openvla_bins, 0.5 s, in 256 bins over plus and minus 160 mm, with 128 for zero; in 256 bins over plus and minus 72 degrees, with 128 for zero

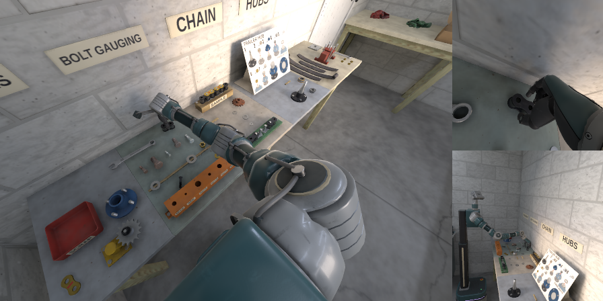R -318 -145 808, 0 56 83, -45 -74 50, 26, tips 15 19 124, 15 75 125, 6 44 74, -10 41 66, -21 39 60. Base. Camera 638, 0 -55 -84

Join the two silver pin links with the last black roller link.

128 129 131 128 128 128 43 128 135 128 128 121 128 128 128 128 128 128 128 128 128 128 128 128 128
